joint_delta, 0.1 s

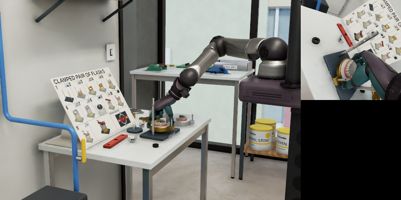R joints 28 90 69 119 39 -60 -111, 455 231 44, 9 -9 -99, 79 62 2, 59, tips 14 -4 125, 15 96 126, 6 45 63, -10 43 56, -22 42 51. Torso joints 704. Camera -390 1562 482, 55 -81 -20, -83 -56 0

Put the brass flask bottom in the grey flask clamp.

R499506494497490501503485t500527501i501473501m500500500r500499500l501500500 T498
